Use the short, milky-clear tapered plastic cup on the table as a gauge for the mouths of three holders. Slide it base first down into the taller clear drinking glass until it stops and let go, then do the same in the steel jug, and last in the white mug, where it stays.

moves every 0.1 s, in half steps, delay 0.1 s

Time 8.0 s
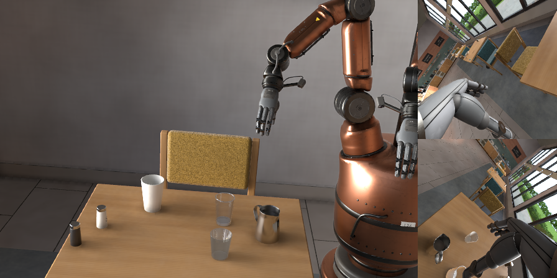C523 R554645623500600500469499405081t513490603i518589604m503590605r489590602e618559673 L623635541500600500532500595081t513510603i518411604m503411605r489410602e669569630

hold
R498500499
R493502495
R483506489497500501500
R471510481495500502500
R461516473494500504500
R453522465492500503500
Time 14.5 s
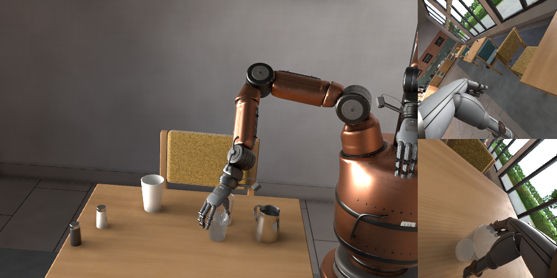C523 R518721607500600500427500432078t513494604i518584605m503585605r490585602e550628685 L623635541500600500532500595081t513510603i518411604m503411605r489410602e669569630

Rt500506500i500495500m500495500r500495500
Rt500505500i500496500m500495500r500495500
Rt500505500i500496500m500495500r500495500
Rt500506500i500496500m500495500r500495500
Rt500506500i500496500m500495500r500495500
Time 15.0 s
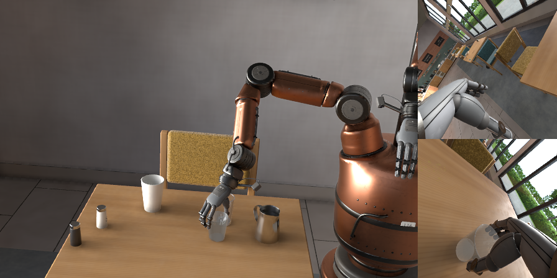C523 R518721607500600500427500432062t513502604i518576605m503577605r490577602e550628685 L623635541500600500532500595081t513510603i518411604m503411605r489410602e669569630

Rt500506500i500496500m500495500r500495500
Rt500501500i500501500m500495500r500495500
Ri500501500m500495500r500495500
Rt500503500i500498500m500499500
Rt500509500i500495500
Rt500512500i500494500m500499500
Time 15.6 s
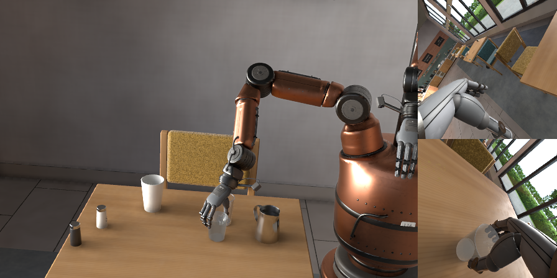C523 R518721607500600500427500432057t513504604i518575605m503573605r490570602e550628685 L623635541500600500532500595081t513510603i518411604m503411605r489410602e669569630

Rm500498500
Ri500494500m500496500r500499500
hold
hold
R500486500
R500466500
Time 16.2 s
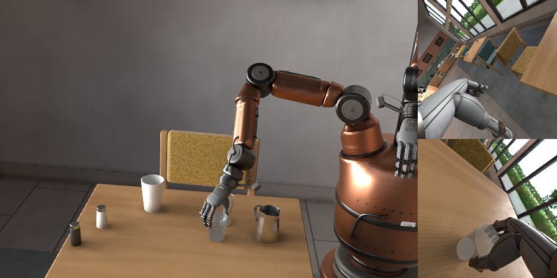C523 R518721607500600500427500432055t512506604i518574605m503573606r490569602e550628685 L623635541500600500532500595081t513510603i518411604m503411605r489410602e669569630

R502440501500496500500
R501416503500492500500
R503402510500488500500
R506400519500486500500
R512412537501484498500
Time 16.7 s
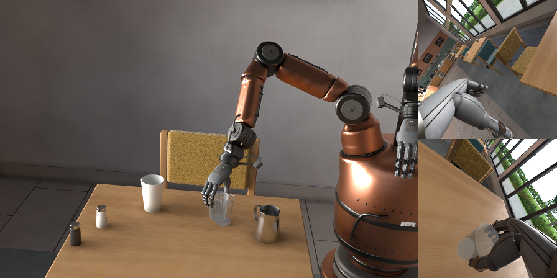C523 R519698610499600500433500426055t512506604i518574605m503573606r490569602e558602683 L623635541500600500532500595081t513510603i518411604m503411605r489410602e669569630

R516430555501486498500
R519460574500488500500
R524490584500490500500
R521514570500492500500
R515526546
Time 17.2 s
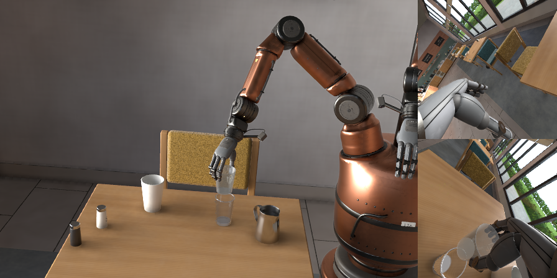C523 R524690628500600500441500419055t512506604i518574605m503573606r490569602e570588690 L623635541500600500532500595081t513510603i518411604m503411605r489410602e669569630

R507520522
hold
hold
hold
hold
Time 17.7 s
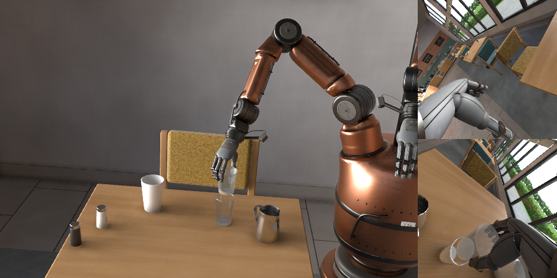C523 R525692631500600500442500419055t512506604i518574605m503573606r490569602e569591694 L623635541500600500532500595081t513510603i518411604m503411605r489410602e669569630

R502502501
R503506503
R503510503
R503510503
R503510503
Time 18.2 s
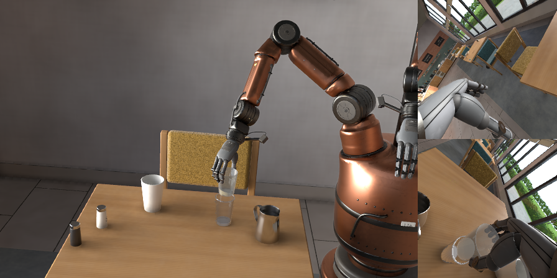C523 R525694631500600500442500419055t512506604i518574605m503573606r490569602e569593697 L623635541500600500532500595081t513510603i518411604m503411605r489410602e669569630

R503510503
R502510501
R501510498
R500510500
R500510500
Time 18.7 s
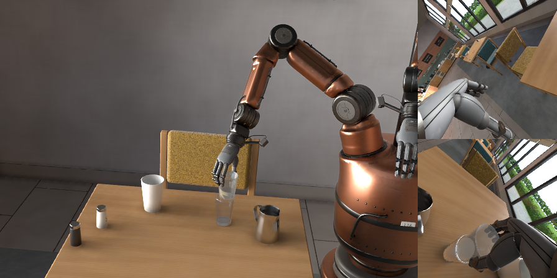C523 R526697632500600500442500419055t512506604i518574605m503573606r490569602e568597699 L623635541500600500532500595081t513510603i518411604m503411605r489410602e669569630

R500510500t502510500i499494500m500496499
R500498500
hold
hold
R502500501
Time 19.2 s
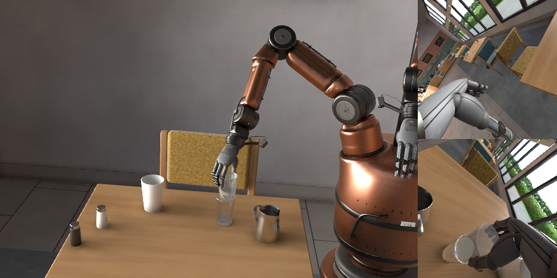C523 R525698632500600501442500419055t514506605i517574605m503573605r490569602e567598700 L623635541500600500532500595081t513510603i518411604m503411605r489410602e669569630

hold
Rt500510500
R500498500
R500490500
R500478500
R502472501
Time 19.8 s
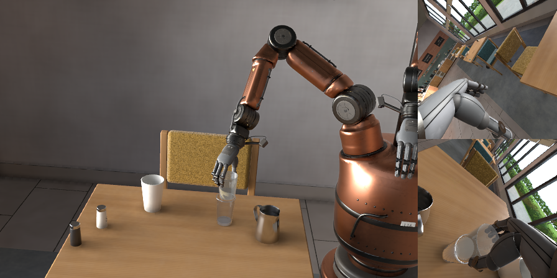C523 R525697632500600500442500419055t513506605i517574605m503573605r490569602e567597699 L623635541500600500532500595081t513510603i518411604m503411605r489410602e669569630

R502474501
R500482500t499510499i500495500
hold
hold
hold
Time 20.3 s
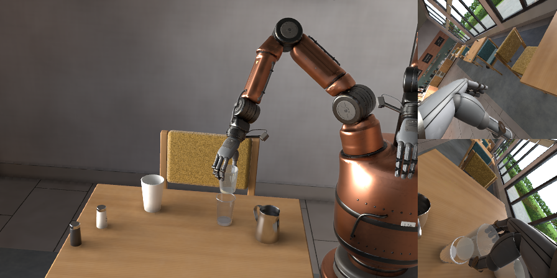C523 R525692632500600500442500419055t512506604i517574605m503573605r490569602e570590695 L623635541500600500532500595081t513510603i518411604m503411605r489410602e669569630

hold
R500502500
R500508500
R500510500
R499510502
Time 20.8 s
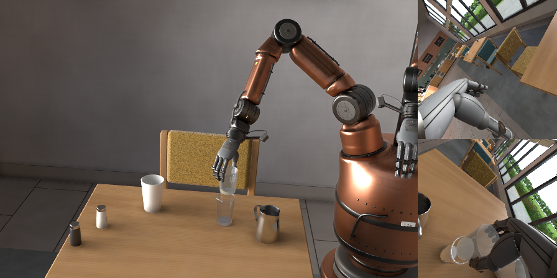C523 R525693632500600500442500419055t512506604i517574605m503573605r490569602e570591696 L623635541500600500532500595081t513510603i518411604m503411605r489410602e669569630

R500510500
R500510500
R500510500
R500510500
R500510500
